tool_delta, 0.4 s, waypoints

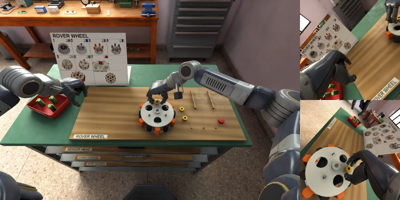R 36 542 411, 1 100 0, -97 1 23, 29, tips 15 25 124, 24 69 126, 6 69 125, -10 40 65, -21 39 57. L -294 464 366, 0 100 0, -26 0 -96, 23, tips 15 -20 125, 15 -73 126, 6 -44 74, -10 -40 66, -21 -39 60. Base. Head 0 52. Camera 638, 0 79 61, 100 0 0

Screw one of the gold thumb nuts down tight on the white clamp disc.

R501501501500500406499t499500500i500500500m500500500r500500501l500500502 L500500500500500500499t500500500i500500500m500501500r500500500l501500500 B500500500 E500500
